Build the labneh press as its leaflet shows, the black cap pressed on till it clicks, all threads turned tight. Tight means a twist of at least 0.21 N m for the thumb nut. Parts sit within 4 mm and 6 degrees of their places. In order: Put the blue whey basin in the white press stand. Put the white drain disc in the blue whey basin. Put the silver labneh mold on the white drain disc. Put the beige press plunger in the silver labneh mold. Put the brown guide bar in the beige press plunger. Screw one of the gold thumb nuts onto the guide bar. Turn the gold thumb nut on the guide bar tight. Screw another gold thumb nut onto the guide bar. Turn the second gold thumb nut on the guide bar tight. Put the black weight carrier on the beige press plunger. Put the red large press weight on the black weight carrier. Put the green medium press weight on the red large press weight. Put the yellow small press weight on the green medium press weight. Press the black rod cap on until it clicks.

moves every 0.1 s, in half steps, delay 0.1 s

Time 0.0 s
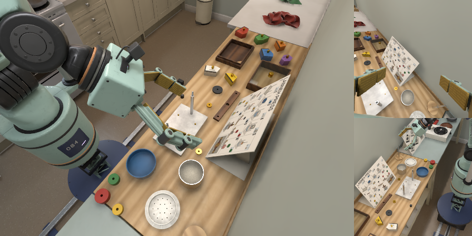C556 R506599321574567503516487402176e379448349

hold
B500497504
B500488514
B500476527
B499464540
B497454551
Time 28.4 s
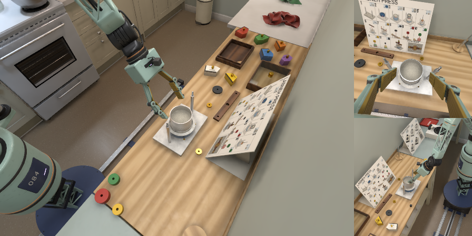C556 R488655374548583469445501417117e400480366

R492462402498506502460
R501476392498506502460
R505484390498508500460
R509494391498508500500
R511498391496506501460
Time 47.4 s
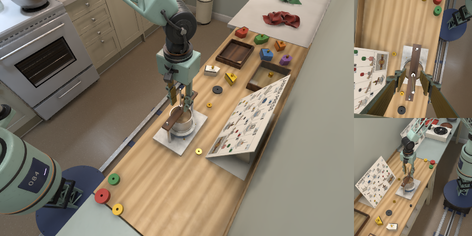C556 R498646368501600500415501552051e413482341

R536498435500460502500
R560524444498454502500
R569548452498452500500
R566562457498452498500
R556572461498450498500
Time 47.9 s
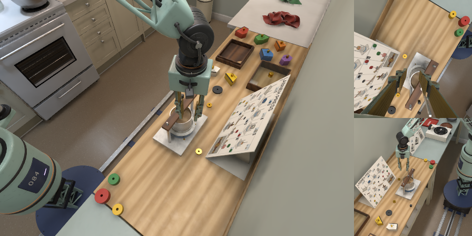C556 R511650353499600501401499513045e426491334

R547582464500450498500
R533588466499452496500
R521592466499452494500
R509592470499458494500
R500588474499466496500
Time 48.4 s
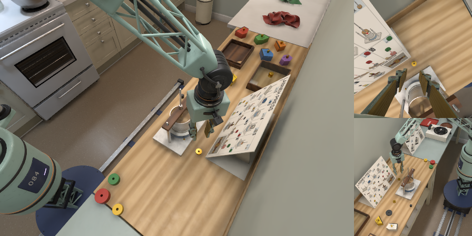C556 R521673343498600500406498466045e441507330

R495570483499480496500
R496548488
R497522494
R500506500
hold
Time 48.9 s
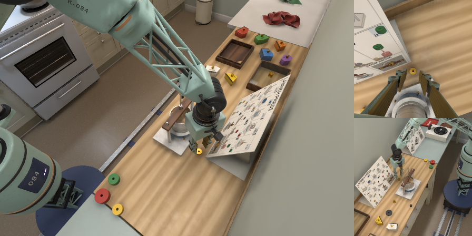C556 R520687339499600500411500455045e445512329

hold
R500516500
R500532500
R500542500
R498540500
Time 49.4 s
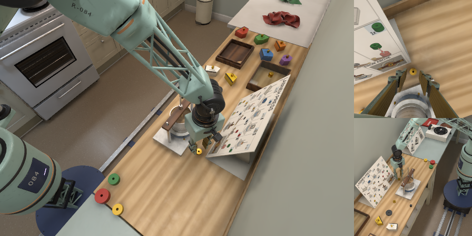C556 R521692340500600500411500455045e448516330

R500532500
R500524500
R500512498
hold
R500500500
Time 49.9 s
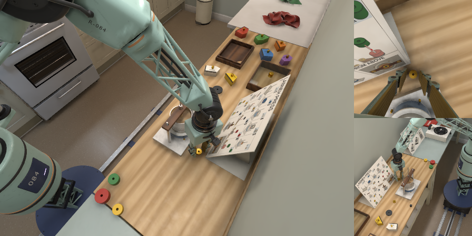C556 R521698339500600500411500455045e450520330

R498498502500500500473
R500500500
hold
hold
hold
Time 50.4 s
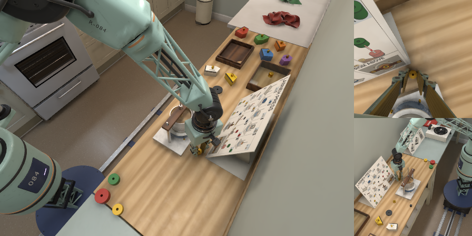C556 R521698339500600500411500455028e450519330

hold
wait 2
R498480500
R498456500500498500500
R492432503500488500500
R485422506500478500500
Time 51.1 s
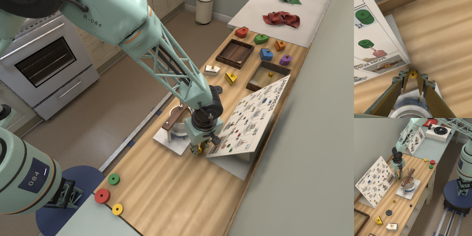C556 R520692339501600500412501453028e446513330

R475416510500472502500
R465416512500468502500
R458420513499466504500
R452422516499466504500
R449426520499468504500
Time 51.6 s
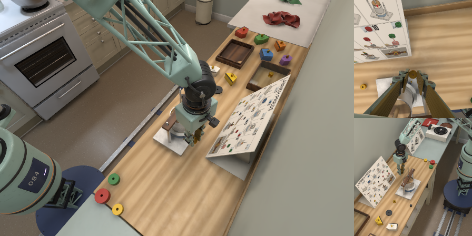C556 R511669342502600500429501430028e430495330

R445430521501468504500
R441434522501466504500
R439438522501466504500
R437444522499472504500
R439456522499480504500
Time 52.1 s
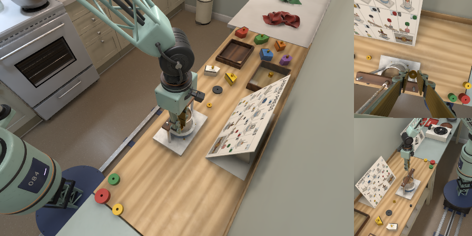C556 R495651348502600500454501411028e412479332

R452478518501488504500
R469496511
R486506504
hold
hold
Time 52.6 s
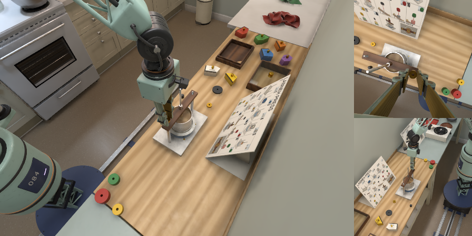C556 R486647351501600500461500408028e407476333

hold
R500508500
R500516500
R502520502
R500518502
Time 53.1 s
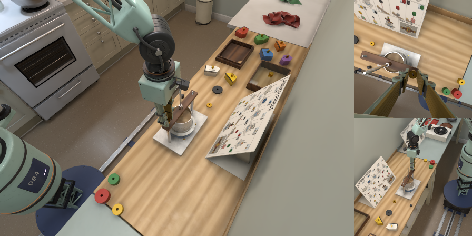C556 R486649351500600500461500408028e409477333

R500516500
R500514500
R500508500
R500504500
hold
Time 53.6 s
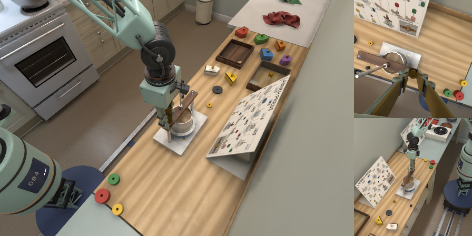C556 R486652351500600500461500408028e411478334

hold
R500504500500534500500
R500504500500570500500
R500504500500580500500
R500504502500580500500
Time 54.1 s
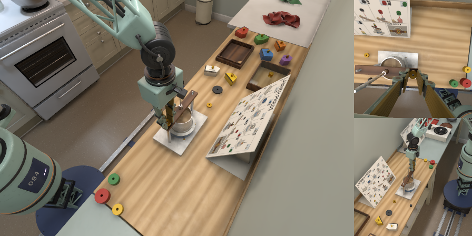C556 R486652351500600500427500432027e411478334

R500504502500582500500
R500504502500582500500
R500504502500580500500
R500502502500580500500
R502502502502580500500
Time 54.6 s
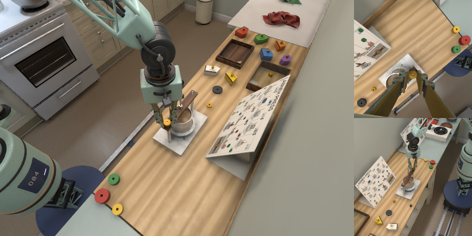C556 R486652351500600499400500503027e411478334

R502502502502582500500
R502502502500582500500
R502502502500580500500
R502502502502580500500
R502502502502582500500
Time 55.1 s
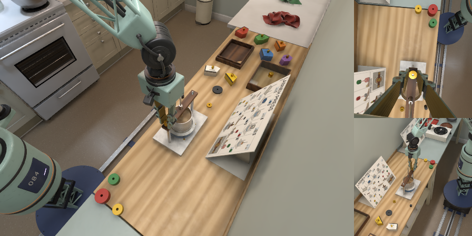C556 R486653351500600500430500572027e411479334

R502502502500582500500
R502502502500580500500
R502502502500580498500
R502502500500582498500
R504502499500580500500
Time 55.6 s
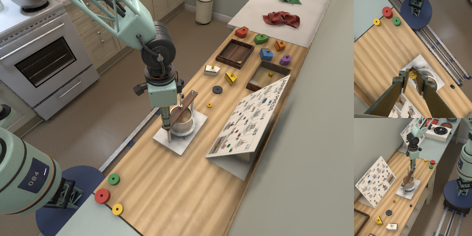C556 R486653351500600500501500600027e411479334

R504502499500580500500
R502502500500582498500
R502502500500582498500
R502502500500580498500
R502502500500580500500
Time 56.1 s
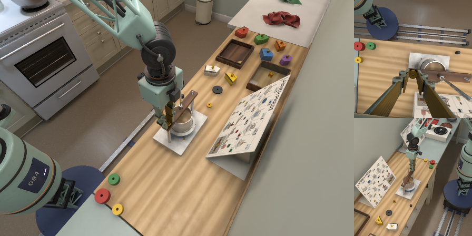C556 R486653352500600500571500571027e411479334

R502502500500580500500
R502502498500580500500
R502502498500582498500
R502502498500582500500
R502502498500580500500
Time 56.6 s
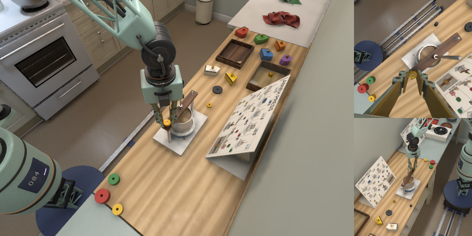C556 R486653352500600500600500500027e411479334

R502502498500580498500
R502502498500580498500
R502502498500580500500
R500502498500580500500
R500502498498570500510
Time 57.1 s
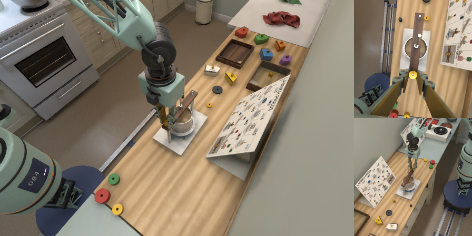C556 R486653352500600501572500430027e411479334

R500502500498540500500
hold
hold
R500500500500490500500
R500500500500460500500
